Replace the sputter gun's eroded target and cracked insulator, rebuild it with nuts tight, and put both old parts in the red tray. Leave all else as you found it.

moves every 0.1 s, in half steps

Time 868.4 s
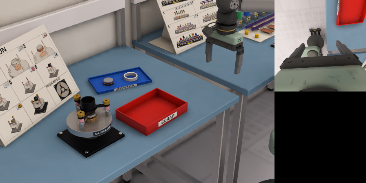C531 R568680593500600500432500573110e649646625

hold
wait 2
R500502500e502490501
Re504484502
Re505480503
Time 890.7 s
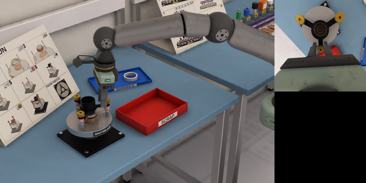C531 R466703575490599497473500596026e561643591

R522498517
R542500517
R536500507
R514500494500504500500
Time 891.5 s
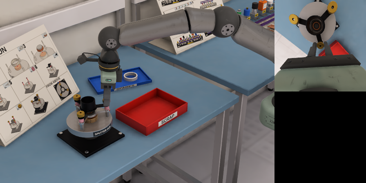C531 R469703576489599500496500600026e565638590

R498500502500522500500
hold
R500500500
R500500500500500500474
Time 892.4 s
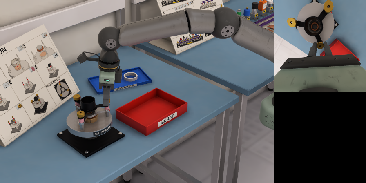C531 R469703576490599500502500600024e564638589

R500494500500468500500
R500492500500462500500
R500494500500464500500
R500496502500478500500
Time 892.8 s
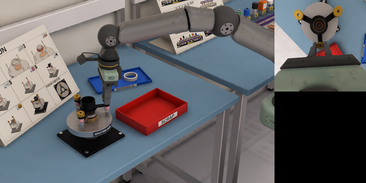C531 R469702576490599498476500597024e564638591

hold
hold
hold
R500488498
R500474500
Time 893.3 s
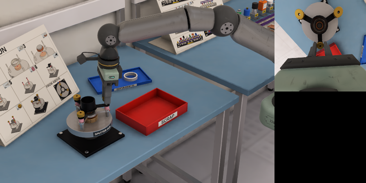C531 R469701576490599497473500596024e564638592

R500464510
R499462526
R497482552
R496510574
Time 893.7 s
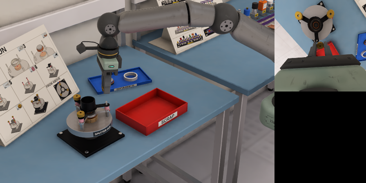C531 R469694582490599497473500596024e564636595

R496532584
R496542586
R496550584e495502528
R494556582
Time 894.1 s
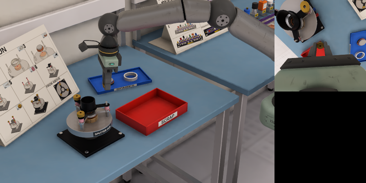C531 R468701599490599497473500596024e563635603

R496558578
R496560576
R496564572
R496568570
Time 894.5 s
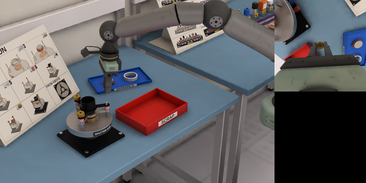C531 R467715616490599497473500596024e560640610

R497568564
R497566552
R499554534
R498540516
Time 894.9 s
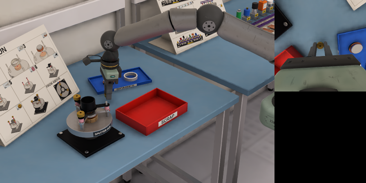C531 R466730629490599497473500596024e557646616

R500526506
R500514502
R500506500
hold
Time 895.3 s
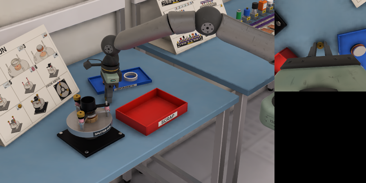C531 R466735631490599497473500596024e556647616

hold
R500500498500500500511
hold
R500500500
hold
R500494500
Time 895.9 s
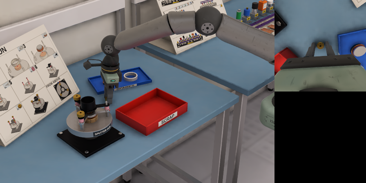C531 R466735630490599497473500596035e556647616

R500480500
R500458496500502502500
R498434490498508504500
R493418476498512506495
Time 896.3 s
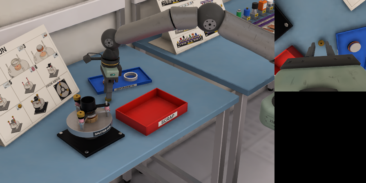C531 R466726629488599497476500597035e558643616

R489416458498516508500
R487424440498520510500
R484430430498522512500
R482436424498524514500
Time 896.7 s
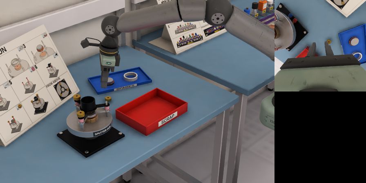C531 R463708617480598498490500600030e563635609

R480442420500526514500
R480448416500526514500
R478452414500526516500
R478456412502528516500
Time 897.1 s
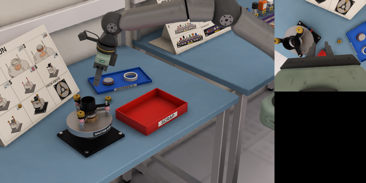C531 R458696599469595503511500599030e567632597

R478464410502528514500
R478470408502526514500
R476474407504524514500
R476486405504522512500
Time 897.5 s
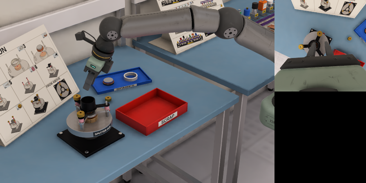C531 R453689579461591513531500595030e566639584

R476500407504522512500
R480518420504520510500
R489544438504516508500
R493558464502510506500
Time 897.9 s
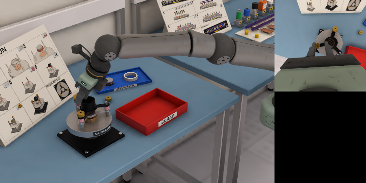C531 R449693561457588522545500589030e560656576

R494554482502504504500
R494542496500502502500
R498530498
R502512498
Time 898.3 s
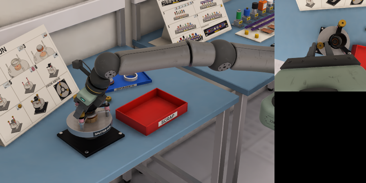C531 R448702559456587523547500588030e560658572

R500504500
hold
hold
R500500500500500500485
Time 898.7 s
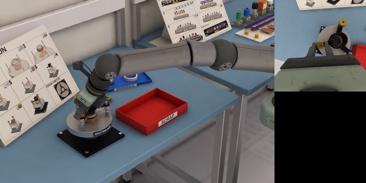C531 R449703558456587523547500588030e561658572

hold
hold
hold
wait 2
R500500500500484500500
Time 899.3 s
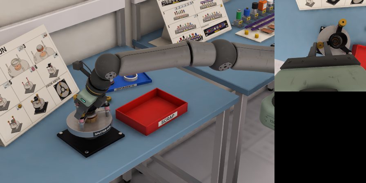C531 R449703559456587523547500588024e561658572

R498500498500468500500
R498500498500462500500
R500500498500460500500
R500500498500460500500
